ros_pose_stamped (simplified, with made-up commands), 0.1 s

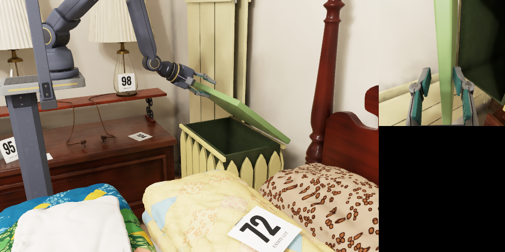R 584 -203 936, 89 0 -47, -47 0 -89, 40. Camera 55 -1269 1218, 37 87 -33, 92 -40 -2
pose: {position: {x: 0.5836, y: -0.2035, z: 0.9364}, orientation: {x: -0.604, y: 0.607, z: -0.366, w: 0.365}}
gripper: {position: 0.0395}

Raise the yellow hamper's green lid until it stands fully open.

pose: {position: {x: 0.6218, y: -0.2020, z: 0.9764}, orientation: {x: -0.625, y: 0.628, z: -0.328, w: 0.328}}
gripper: {position: 0.0389}
